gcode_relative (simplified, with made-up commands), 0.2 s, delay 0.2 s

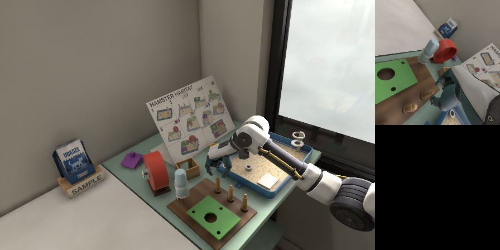R 588 -329 95, 6 1 -100, 96 28 6, 17, tips 16 25 124, 15 69 125, 6 44 74, -10 40 66, -21 39 60. Base. Camera 259 265 689, 52 -69 -50, -82 -56 -7

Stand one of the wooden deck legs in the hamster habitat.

G91 G1 X-0.6 Y-0.3 Z-1.0 A0.0 B0.0 C0.0 S9.6
M100 (thumb) 0.0 1.1 0.0
M100 (index) 0.1 -2.0 0.1
